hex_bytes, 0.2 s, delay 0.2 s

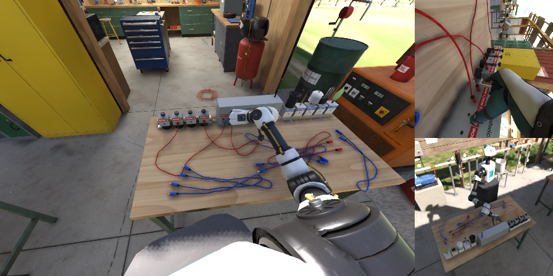R 142 540 605, -9 65 75, -99 0 -12, 64, tips 15 -8 124, 15 100 126, 6 43 74, -10 40 66, -21 39 60. Base. Head -22 48. Camera 635, 0 75 66, 100 0 0

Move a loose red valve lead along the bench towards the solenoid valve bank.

7FD8007FA800800800A2B80A86F77180778774D800800800800800800800800800800800800800800
